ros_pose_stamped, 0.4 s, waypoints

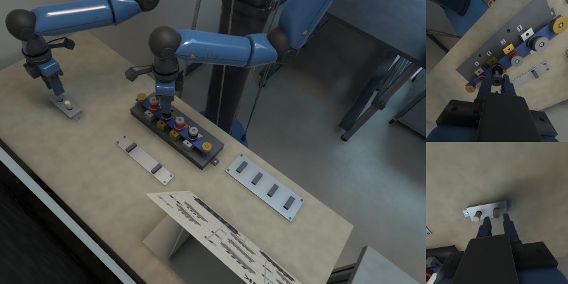R 395 -428 876, 0 0 -100, -25 -97 0, 29. L 319 -70 931, 0 0 -100, 90 44 0, 24. Base. Camera 787 203 1588, -53 -12 -84, -41 90 13
right_pose: {position: {x: 0.3946, y: -0.4280, z: 0.8756}, orientation: {x: 0.992, y: -0.126, z: 0.000, w: 0.000}}
right_gripper: {position: 0.0287}
left_pose: {position: {x: 0.3185, y: -0.0701, z: 0.9314}, orientation: {x: -0.527, y: -0.850, z: 0.001, w: 0.002}}
left_gripper: {position: 0.0244}
base: {forward: 0.0000, left: 0.0000, turn_left: 0.000}

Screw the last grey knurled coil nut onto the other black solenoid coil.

right_pose: {position: {x: 0.3947, y: -0.4280, z: 0.8756}, orientation: {x: 0.992, y: -0.126, z: 0.000, w: 0.000}}
left_pose: {position: {x: 0.3188, y: -0.0703, z: 0.9137}, orientation: {x: -0.528, y: -0.849, z: 0.003, w: 0.001}}
left_gripper: {position: 0.0143}
